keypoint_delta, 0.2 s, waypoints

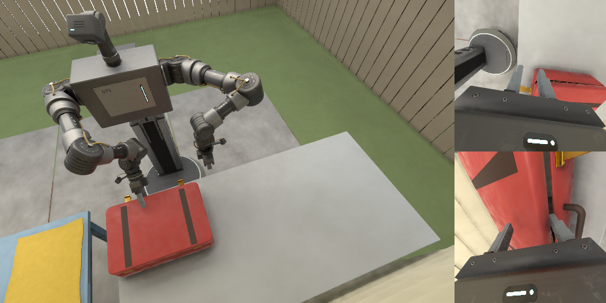R -430 1014 420, 22 73 -64, -24 68 69, 75. L -119 944 584, 0 100 0, 23 0 -97, 30. Base. Camera 1146, -2 82 57, 100 3 0

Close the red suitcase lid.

R501497498500500498497504506 L500500500 B500500500
